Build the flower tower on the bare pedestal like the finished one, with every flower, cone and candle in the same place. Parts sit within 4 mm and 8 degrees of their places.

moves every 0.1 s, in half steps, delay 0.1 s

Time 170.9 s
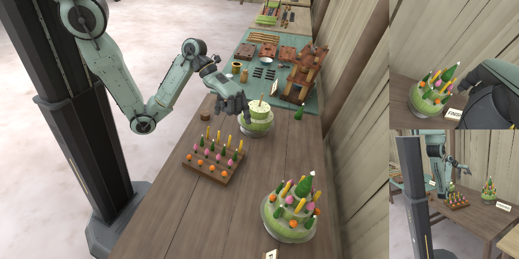C541 R538626404517597481568475432083t519487647i520625648m508552590r486549580e453647422

R467530421501502523500
R458542407502502524500
R452546402504504523500
R447546403504504523500
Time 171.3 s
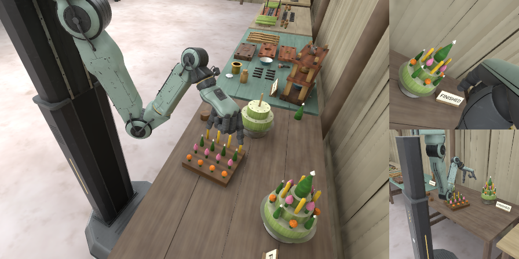C541 R527635383498599484570490430083t519487648i520625648m508552590r486549580e450648415

R443546407507504520500
R440544410510506518500
R439538413509506514500
R439534415509506511500
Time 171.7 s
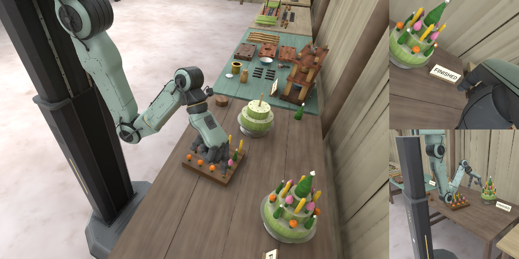C541 R515644366485598491569503427083t519487648i520625648m508552590r486549580e445648410

R439528418511506507500
R440522420510506502500
R441518421508508501500
R443510420506510498500
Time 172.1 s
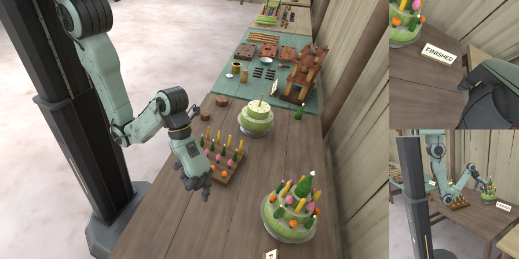C541 R500650348481598500565513425083t519487648i520625648m508552590r486549580e440649406

R446500417504510492500
R448494413501510489500
R448482405498512486500
R453474401494514484500
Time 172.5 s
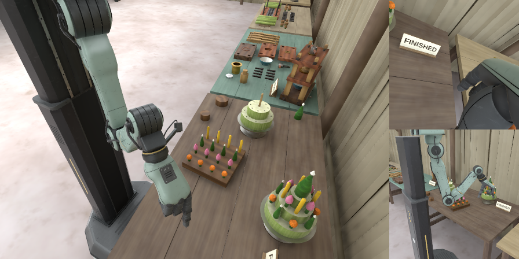C541 R488649330489599505560511421083t519487648i520625648m508552590r486549580e438648401

R462470412493514485500
R476474431493510488500
R489488462492506494500
R498498486
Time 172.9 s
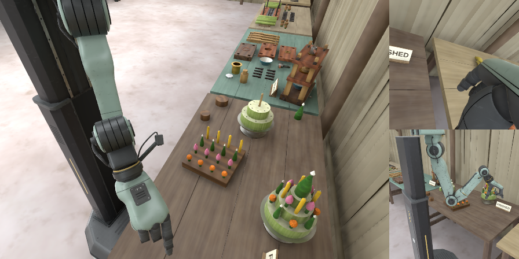C541 R481644311500600501553501415083t519487648i520625648m508552590r486549580e437646391

hold
hold
hold
hold
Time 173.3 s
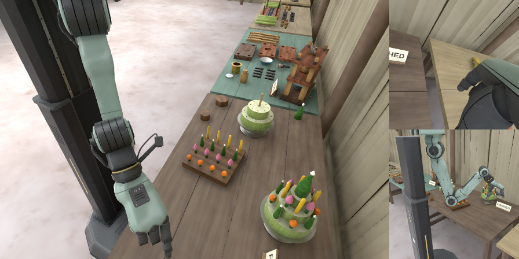C541 R481644311500600500553500415083t519487648i520625648m508552590r486549580e437646391

R500500500
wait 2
B500500499
B500500495
B500500489
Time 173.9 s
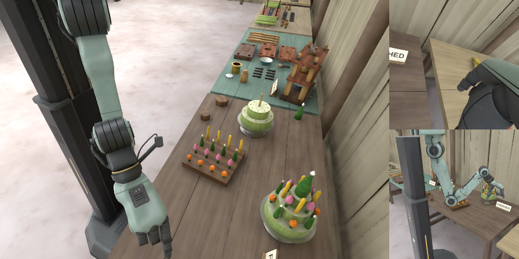C541 R481644311500600500553500415083t519487648i520625648m508552590r486549580e437646391

B500500483
B500500477
R499500498 B500500471
B500500466
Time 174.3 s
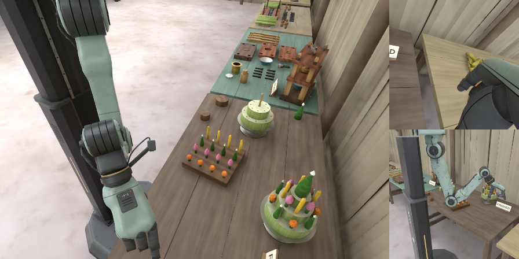C541 R474644307500600500548500412083t519487648i520625648m508552590r486549580e436646390

B500500462
B500500457
B500500452
B500500448
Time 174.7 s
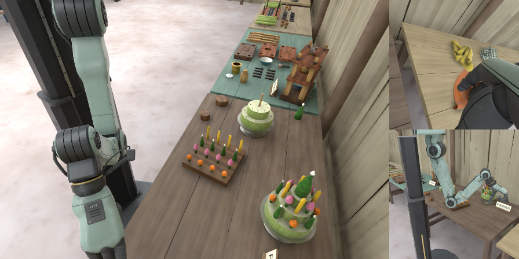C541 R456644299500600500535500406083t519487648i520625648m508552590r486549580e430646386

R497500500 B500500445
B500500442
B500500438
R500500500500502500500 B500500436
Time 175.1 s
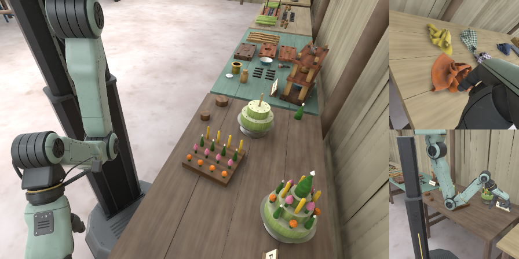C541 R432644292500600500517500401083t519487648i520625648m508552590r486549580e422646383

B500500434
B500500433
B500500433
B500500433
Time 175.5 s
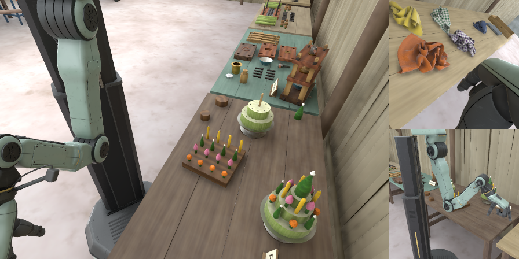C541 R404644291500600500495500400083t519487648i520625648m508552590r486549580e413646381

B500500433
B500500433
B500500434
B500500436
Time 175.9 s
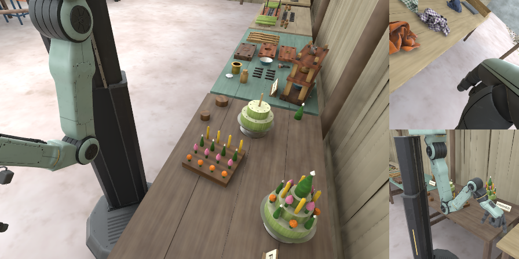C541 R376644295500600500475500403083t519487648i520625648m508552590r486549580e404646381

B500500439
B500500442
B500500445
B500500448
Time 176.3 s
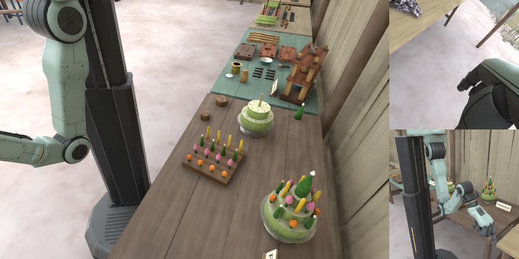C541 R352644303500600500458500409083t519487648i520625648m508552590r486549580e396646383

B500500453
B500500457
R503500500 B500500462
B500500467
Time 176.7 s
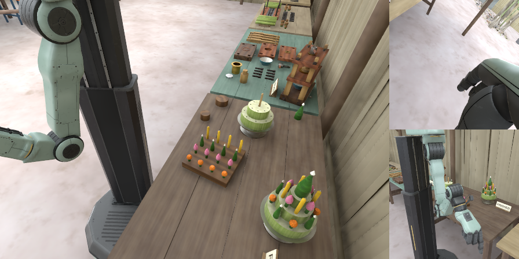C541 R336644312500600500446500416083t519487648i520625648m508552590r486549580e390646386

R502500499 B500500473
B500500478
B500500484
R502500499500498500500 B500500489
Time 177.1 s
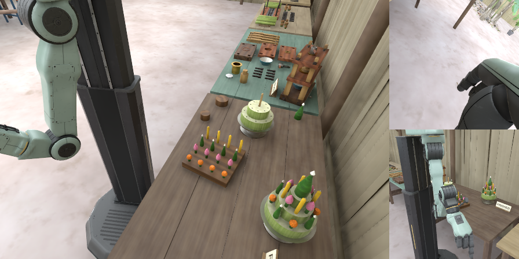C541 R329644317500600500440500420083t519487648i520625648m508552590r486549580e388646387

hold
B498500499
B492500500
B486500500
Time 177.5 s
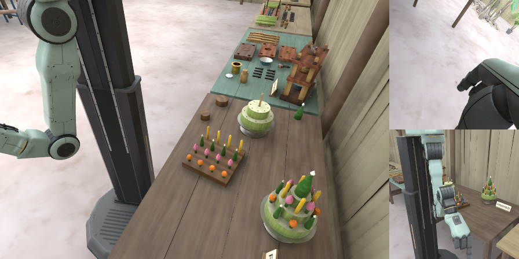C541 R328644318500600500440500420083t519487648i520625648m508552590r486549580e387646387

B480500501
B474500500
B468500500
B463500500
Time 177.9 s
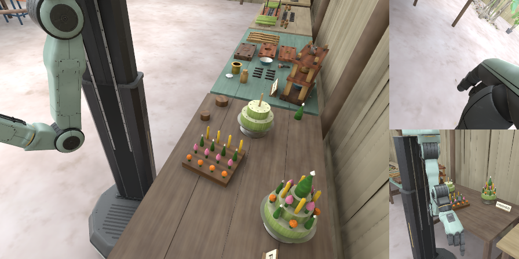C541 R329644328500600500440500420083t519487648i520625648m508552590r486549580e388646396

B458500500
B453500500
B449500500
B446500500
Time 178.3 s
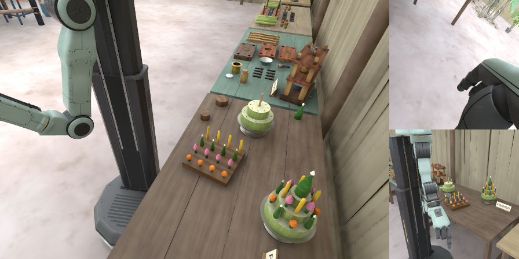C541 R332644351500600500440500420083t519487648i520625648m508552590r486549580e391646420

B443500499
B440500499
B438500500
B437500500
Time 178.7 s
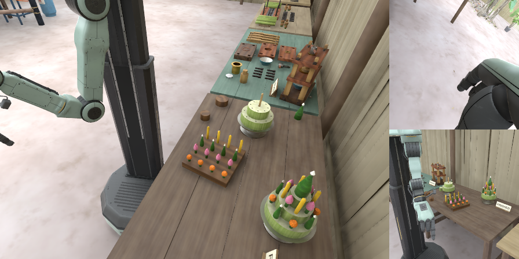C541 R335644374500600500440500420083t519487648i520625648m508552590r486549580e394646440

B437500499
B437500499
B437500500
B438500500
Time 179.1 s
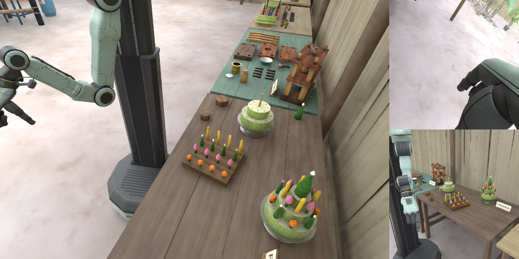C541 R338644402500600500440500420083t519487648i520625648m508552590r486549580e397646468

B441500500
B443500500
B446500500
B450500499
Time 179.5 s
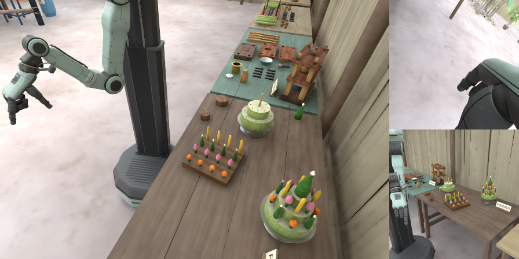C541 R342644431500600500440500420083t519487648i520625648m508552590r486549580e402646500

B454500499
B458500500
B463500500
B469500500
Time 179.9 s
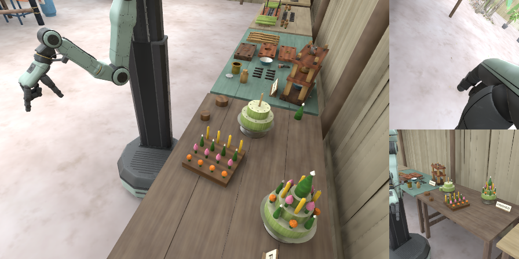C541 R344644450500600500439500420083t519487648i520625648m508552590r486549580e404647519

B475500500
B480500500
B486500500
B493500500
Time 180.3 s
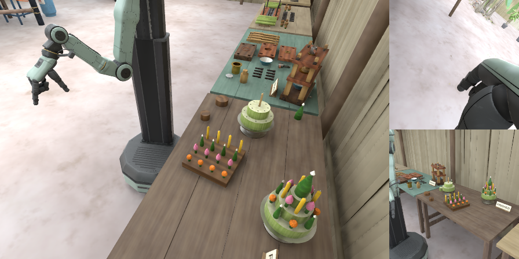C541 R346644460500600500439500420083t519487647i520625648m508552590r486549580e405647528

B498500501
B500500505
B500500511
B500500517
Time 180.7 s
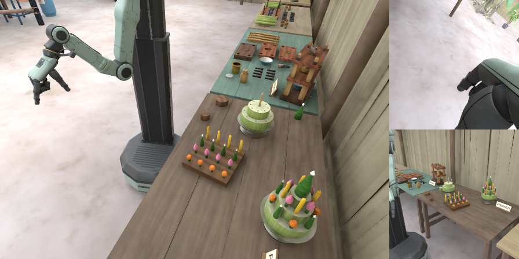C541 R347644458500600500441500420083t519487648i520625648m508552590r486549580e406646528

B500500523
R503498500 B500500528
B500500534
B500500539
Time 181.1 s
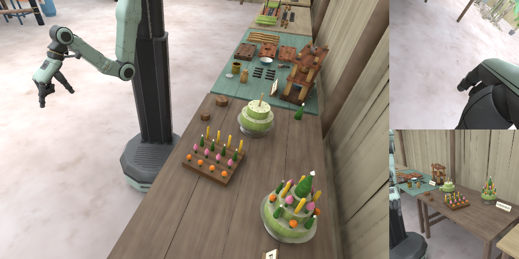C541 R357644452500600500448500415083t519487648i520625648m508552590r486549580e409646527

B500500543
B500500547
B500500551
R502500499 B500500556
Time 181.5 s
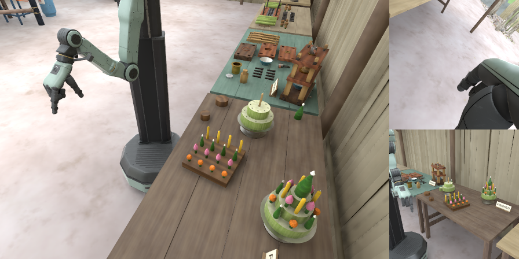C541 R372644444500600500459500409083t519487648i520625648m508552590r486549580e414646525

B500500559
B500500561
B500500563
B500500566
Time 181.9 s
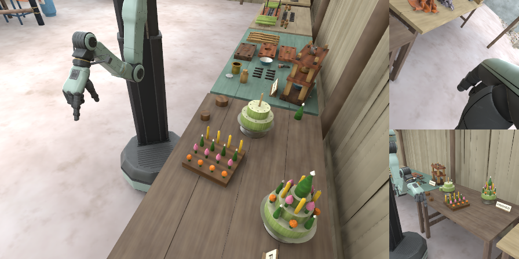C541 R399644435500600500479500402083t519487648i520625648m508552590r486549580e424646523

B500500567
B500500568
B500500568
B500500568
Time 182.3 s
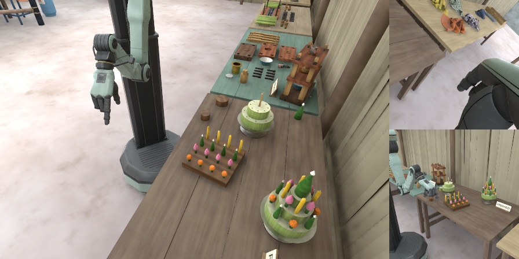C541 R428644432500600500500500400083t519487648i520625648m508552590r486549580e433646523

B500500567
B500500565
B500500564
B500500562
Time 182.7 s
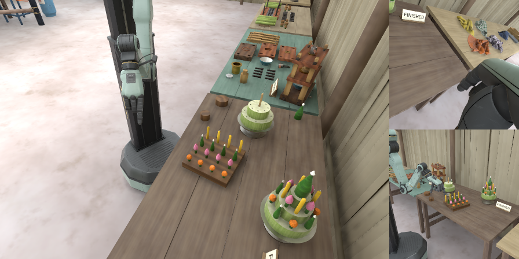C541 R452644434499600500518500402083t519487648i520625648m508552590r486549580e440646524

B500500559
B500500555
B500500552
B500500548
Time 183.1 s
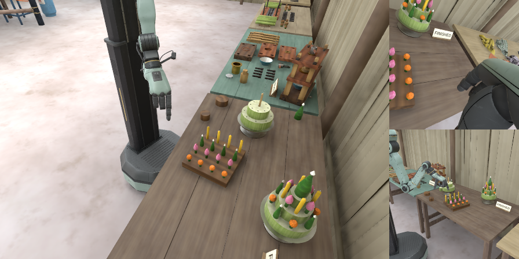C541 R475644441499600500535500406083t519487648i520625648m508552590r486549580e448646527

B500500544
B500500539
R499500498 B500500534
B500500529
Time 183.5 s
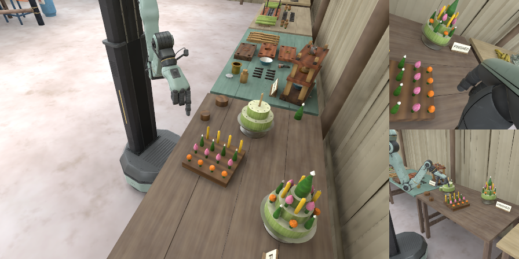C541 R492644448500600500547500412083t519487648i520625648m508552590r486549580e453646531

B500500523
B500500517
R497500500 B500500511
B500500506
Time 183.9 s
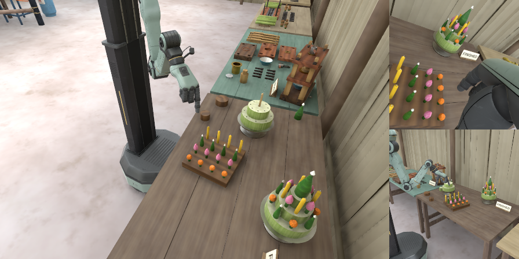C541 R499644453500600500553500415083t519487648i520625648m508552590r486549580e456646533

hold
hold
hold
hold
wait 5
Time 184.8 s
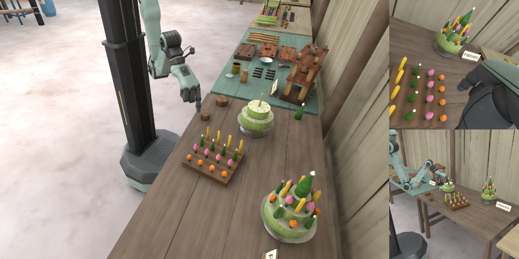C541 R500644453500600500554500416083t519487648i520625648m508552590r486549580e456646533

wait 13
R501508492500502500500t500501500i500493502
R500522479500506500500t500504501i500490502
R501548452500512500500t500507501i500488501
R503572426500518500500t500509501i500489500
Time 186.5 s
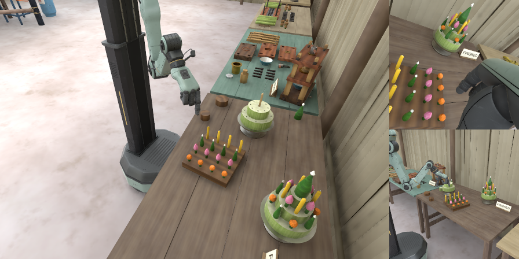C541 R500650447500600500549500413074t520491648i520615650m508552590r486549580e456646533

R502586412500520500500t500511501i500490500
R502592409499522498500t500511500i500490500
R502592412497522500500t500510500i500489500
R502582422497520500500t500510500i500489500
